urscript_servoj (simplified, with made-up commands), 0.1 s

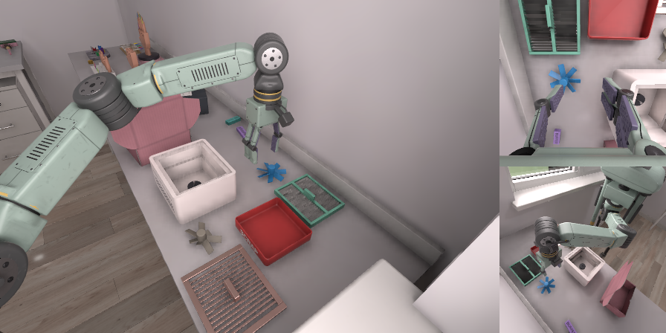R joints -32 108 82 71 74 104 58, 810 -58 120, -2 0 -100, -99 17 2, 66. Torso joints 518. Camera 391 -431 534, 54 54 -64, 72 -69 2
servoj([-0.5581, 1.8911, 1.4292, 1.2377, 1.2944, 1.8138, 1.0041])
rq_move(115)
set_torso([0.518])

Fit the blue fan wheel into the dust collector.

servoj([-0.4859, 1.8400, 1.4918, 1.0952, 1.3654, 1.7664, 1.1011])
